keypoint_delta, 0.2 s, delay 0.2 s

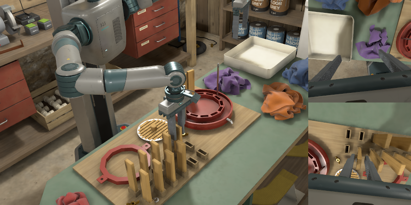R 17 832 957, 0 100 1, -71 0 -71, 34. L 369 710 1562, 0 100 0, -51 0 -86, 128. Base. Camera 967, -5 58 81, 100 9 0

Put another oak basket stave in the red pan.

R501500502499499501499499501 L500500500500500500500501500 B500500500
